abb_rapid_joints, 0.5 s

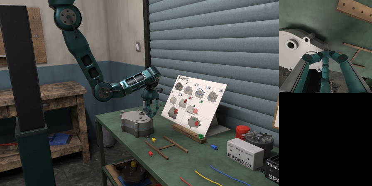R joints 7 14 94 40 -100 107, 469 20 112, 0 -1 -100, -23 -97 1, 0, tips 0 -7 153, 6 3 153, -5 3 151. Torso joints 831. Base. Camera -110 -996 520, 44 87 -24, 89 -46 -5
MoveAbsJ [7.1,14.1,94.4,39.9,-100.2,106.8], vmax, fine, tool0;
g_MoveTo 0.0;
Set_thumb [0.0,-6.6,152.8];
Set_index [5.7,3.3,153.1];
Set_middle [-5.0,2.9,151.4];
Set_torso [831.4];
Set_base [0.0,0.0,0.0];

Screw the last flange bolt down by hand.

MoveAbsJ [7.0,13.2,92.8,38.5,-94.3,110.9], vmax, fine, tool0;
g_MoveTo 0.3;
Set_thumb [0.0,2.4,147.8];
Set_index [-6.0,-3.1,145.2];
Set_middle [4.9,-3.0,145.4];
